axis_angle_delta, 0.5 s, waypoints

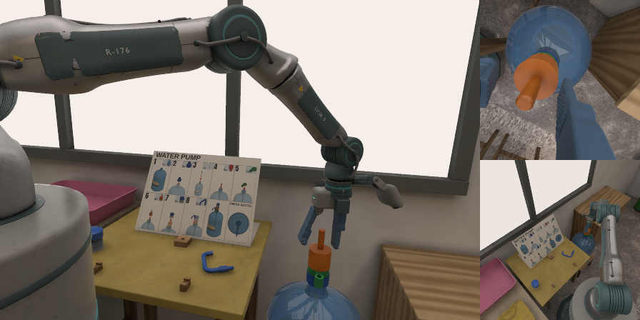R 578 -453 103, 1 0 -100, 44 -90 1, 73. Base. Camera -159 -501 465, 90 39 -21, 41 -91 3

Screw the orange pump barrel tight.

position: 2.0 2.8 -1.0; rotation: -0.01 0.00 1.00 62.4
base: 0.0 0.0 0.0
